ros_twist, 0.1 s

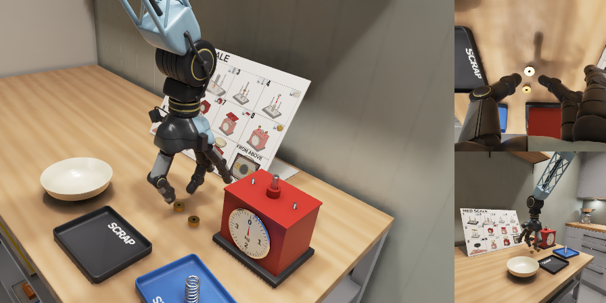R 656 -274 58, -1 -1 -100, 90 -44 -1, 32, tips 0 -29 176, 30 108 169, 0 26 178, -30 109 169. Camera 72 -541 514, 84 25 -49, 34 -94 9

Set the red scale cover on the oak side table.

twist: {linear: {x: -0.021, y: -0.116, z: 0.191}, angular: {x: -0.01, y: -0.02, z: 0.05}}
gripper: {position: 0.034}
thumb: {thumb_x: 0.000, thumb_y: 0.000, thumb_z: 0.000}
index: {index_x: 0.000, index_y: 0.030, index_z: -0.025}
middle: {middle_x: 0.000, middle_y: 0.000, middle_z: 0.000}
ring: {ring_x: 0.000, ring_y: 0.031, ring_z: -0.025}
